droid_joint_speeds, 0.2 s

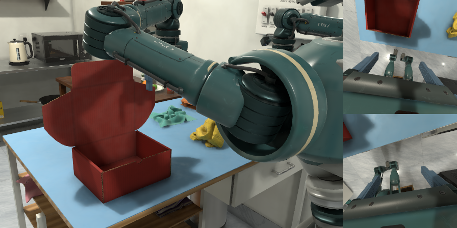R joints 119 64 -98 127 -69 97 -117, 336 -245 324, 0 0 -100, 0 -100 0, 110. L joints 110 27 -92 89 107 -97 63, 471 97 347, 0 0 -100, 0 -100 0, 110. Torso joints 440. Base. Camera -248 626 570, 75 -57 -33, -60 -80 3

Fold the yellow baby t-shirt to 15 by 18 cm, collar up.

[0.01, 0.01, 0.00, 0.01, 0.00, 0.00, 0.01, 0.00, 0.01, 0.01, 0.00, 0.02, 0.00, 0.00, 0.01, 0.00, 0.000, 0.092, -0.151, 0.02]
